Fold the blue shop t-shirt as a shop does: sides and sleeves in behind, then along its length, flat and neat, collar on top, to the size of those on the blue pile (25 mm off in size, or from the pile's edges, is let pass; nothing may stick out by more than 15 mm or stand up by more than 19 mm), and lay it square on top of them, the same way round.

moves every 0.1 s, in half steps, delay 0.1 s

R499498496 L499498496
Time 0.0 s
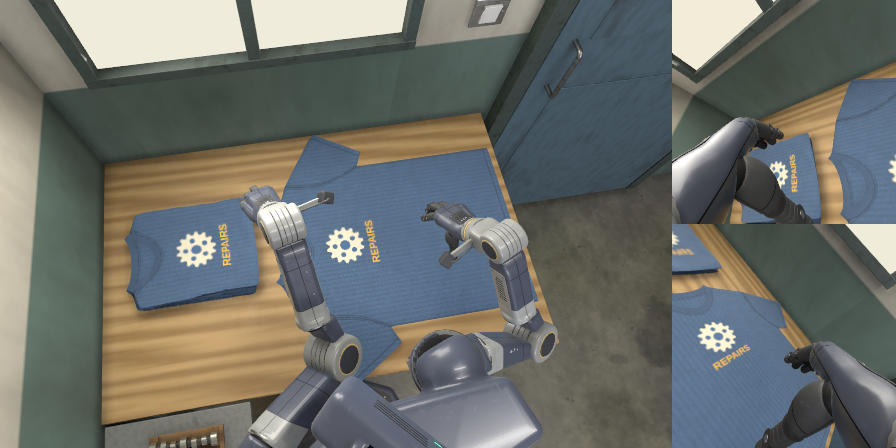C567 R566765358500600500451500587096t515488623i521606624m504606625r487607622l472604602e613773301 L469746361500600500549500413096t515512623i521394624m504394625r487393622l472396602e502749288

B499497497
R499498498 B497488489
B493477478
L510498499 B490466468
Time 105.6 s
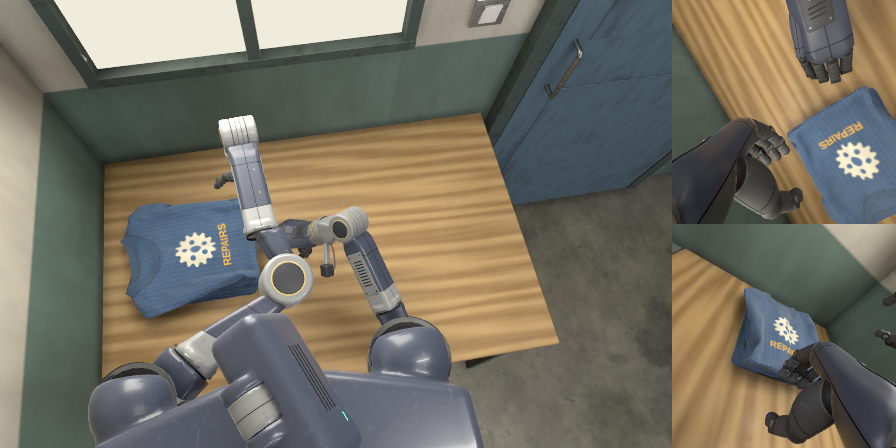C567 R474791355486599498402486515045t515517624i521577625m504577625r487577622l473579609e543779297 L440757386432573494431434470045t515483624i521423625m504424625r488422622l473421609e480712314

R451500463500512500500 L443504504506494490500
R449500462498514501500 L441506503506492490500
R447500464499514502500 L439508503506492490500
R447500464501514502500 L439510503506492490500
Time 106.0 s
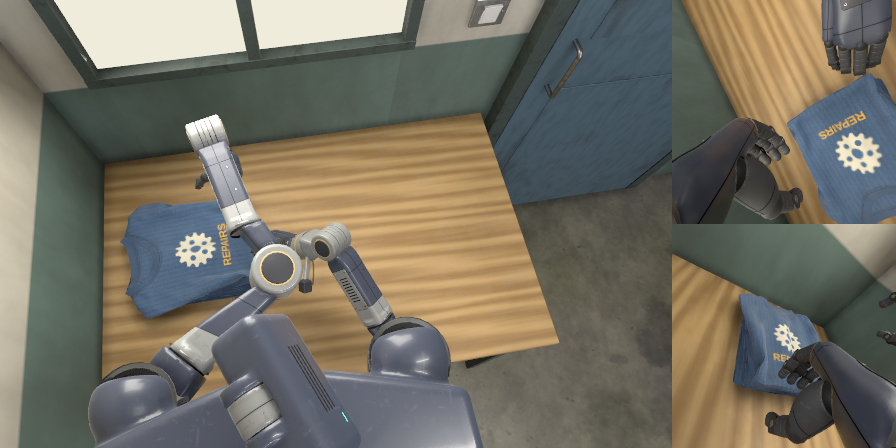C567 R464791348485599498404485525045t515517624i521577625m504577625r487577622l473579609e540781292 L428758388438578493429440464045t515483624i521423625m504424625r488422622l473421609e475712318

R447502464501514502500 L439510503508492490500e469490523
R448502466501514502500 L441510503508494490500
R446502467499514502500 L443508502506494490500
R446502467499514502500 L440510501506492490500
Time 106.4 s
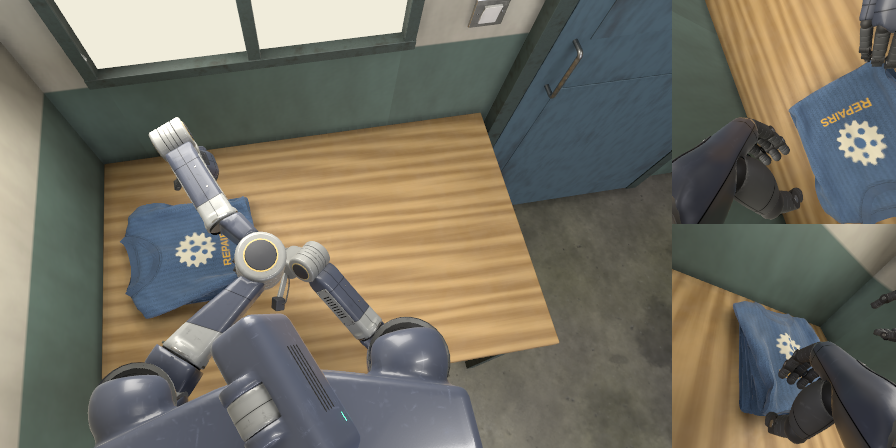C567 R452792341483599500408484535045t515517624i521577625m504577625r487577622l473579609e537781289 L415761389444583494426448457045t515483624i521423625m504424625r488422622l473421609e468710324

R446502468501514502500 L441512503506492490500
R446502468501514502500 L441514503506490490500
R446504468499516502500 L443514502506490492500
R445506471499516502500 L443514502506490492500e453498518
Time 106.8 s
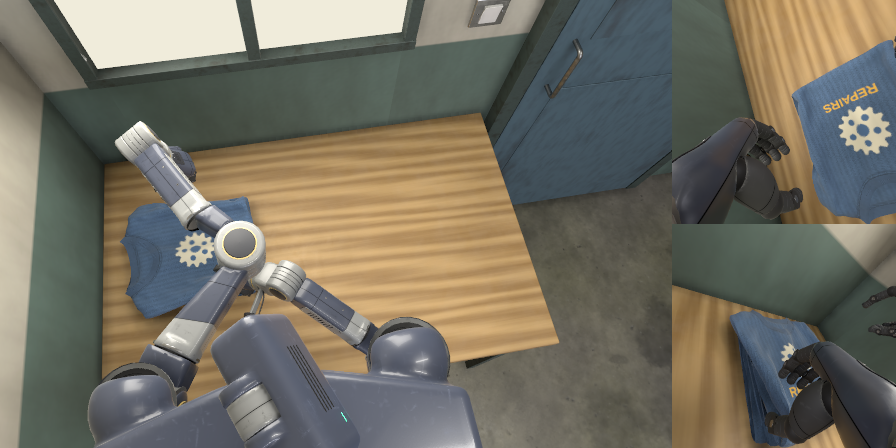C567 R440792334482598501412484545045t515517624i521577625m504577625r487577622l473579609e535781292 L402764390451587494426455450045t515483624i521423625m504424625r488422622l473421609e458711329

R445506471499516504500 L442514501506488490500e451494517
R445508471499516504500 L444516500506488490500e445498518
R445510471499516502500 L445518502506490490500e446502514
R445510473499514502500 L445520502506490490500
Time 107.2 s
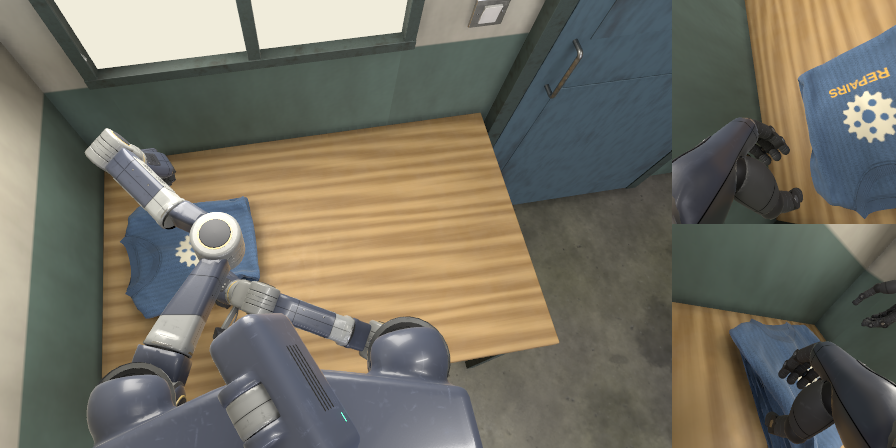C567 R428794328480598502419482556045t515517624i521577625m504577625r487577622l473579609e530779298 L390768391458591494428462442045t515483624i521423625m504424625r488422622l473421609e448710332

R450510474499514502500 L447520501506490492500
R453510477501514504500 L451518500506490492500
R458508480501512504500 L458516498504490493500
R464506482499510502500 L467514498503492495500
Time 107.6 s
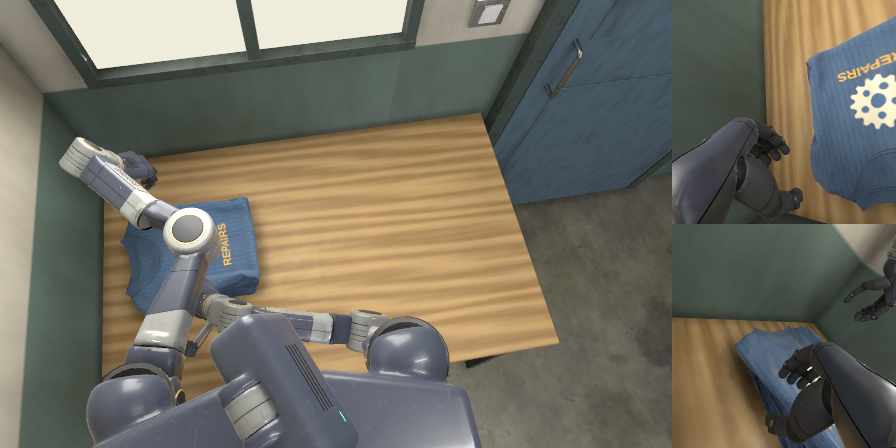C567 R416797323479598504426482564045t515517624i521577625m504577625r487577622l473579609e521777304 L378773392465593494430470435045t515483624i521423625m504424625r488422622l473421609e436712335

R472504487499508502500 L473510499503494495500
R479504491501506502500 L479506499503496497500
R488504493500504500500 L487504499501498498500
R494502493500502500500 L495502497
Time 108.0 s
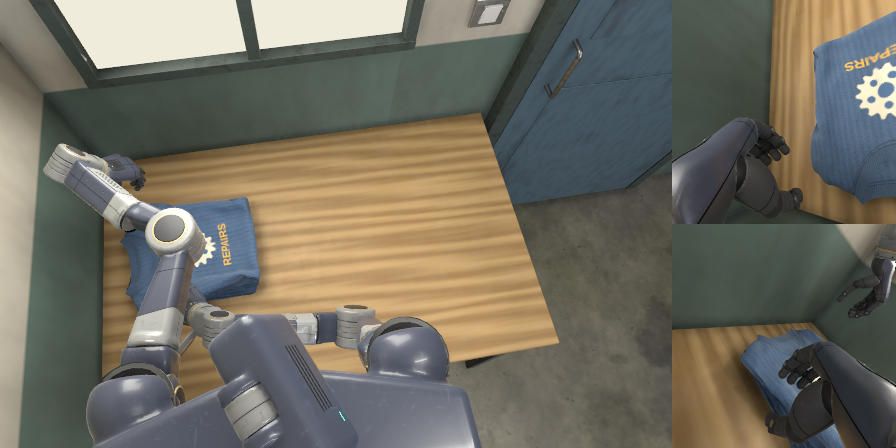C567 R409798320478598505430481569045t515517624i521577625m504577625r487577622l473579609e514774306 L371776392469595495432474431045t515483624i521423625m504424625r488422622l473421609e428713335

hold
hold
hold
L502498499
hold
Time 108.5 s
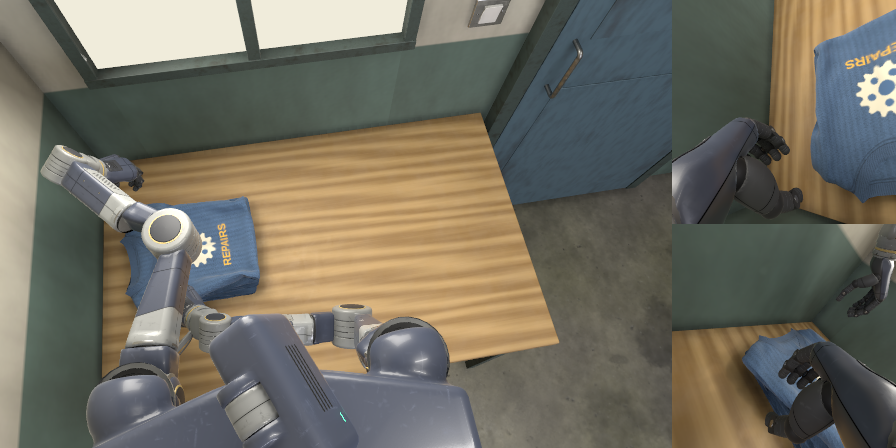C567 R408799319478597505431481570045t515517624i521577625m504577625r487577622l473579609e514774306 L370776392470595494432474431045t515483624i521423625m504424625r488422622l473421609e427713335

R504498499 L501498498
hold
hold
R504500499
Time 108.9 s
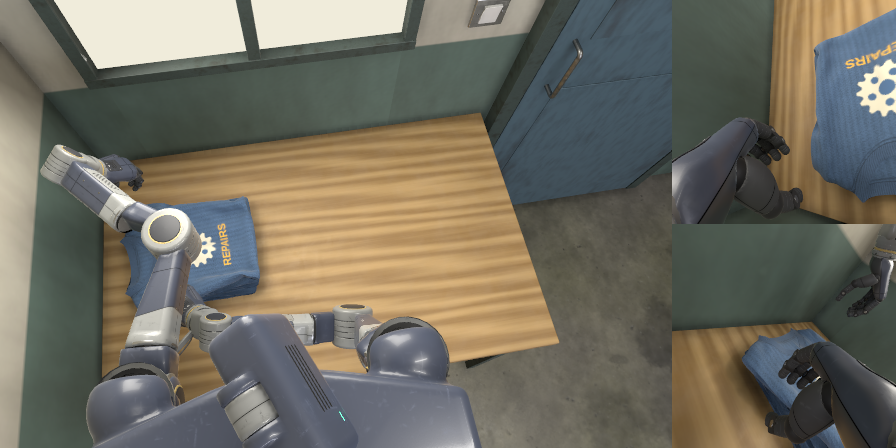C567 R408799320478598505431481570045t515517624i521577625m504577625r487577622l473579609e514774306 L370776392469595494432474431045t515483624i521423625m504424625r488422622l473421609e427713335

hold
R501498498t500499500i500501500m500501500r500501500l500502500 L501498498502498499500t500503500i500497500m500496500r500497500l500496500
R498498499 L501500498
R495498497502502501500l500501500 L501502498500496500500t500503500i500497500
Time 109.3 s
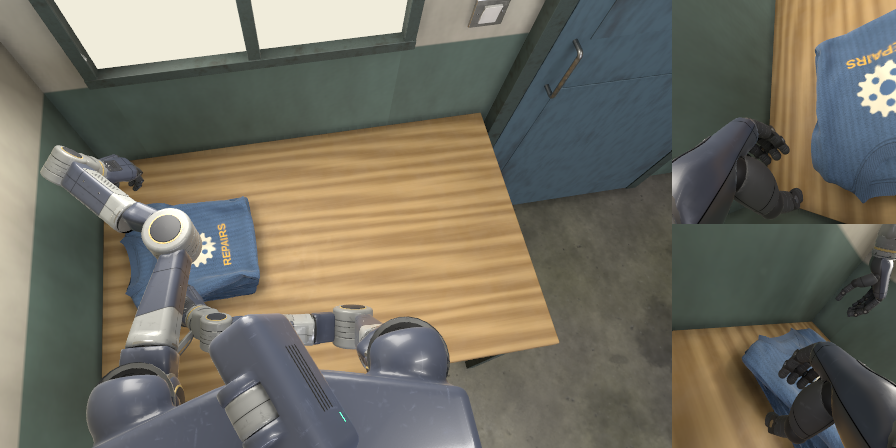C567 R408799319478597505431481570046t515516624i521577625m504577625r487578622l473580609e514774306 L370776392470595495433475430048t515484624i521422625m504422625r487421622l473419610e427713335

R489500497505502503500r500501500 L497506497502494499500
R482500494505502503500 L495508495504492499500e496496501
R474500494507502502500e476486512 L493514496504488499500e498500501
R470500495509504502500 L493518496504484499500
